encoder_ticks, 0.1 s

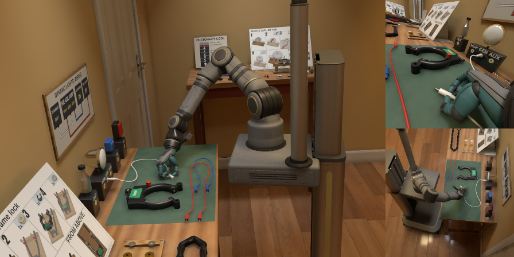R joints 51 57 51 119 15 21 -64, 400 130 -2, -35 36 -87, 72 70 0, 2, tips 15 27 90, 16 47 91, 5 36 61. Torso joints 578. Base. Camera -68 1509 738, 24 -90 -35, -97 -23 -8
2629,2702,2628,3402,2215,2285,1320,2,15,27,90,16,47,91,5,36,61,578,0,0,2048

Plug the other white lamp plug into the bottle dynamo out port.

2630,2695,2632,3402,2217,2290,1324,0,15,31,88,16,44,89,5,36,58,579,0,0,2048
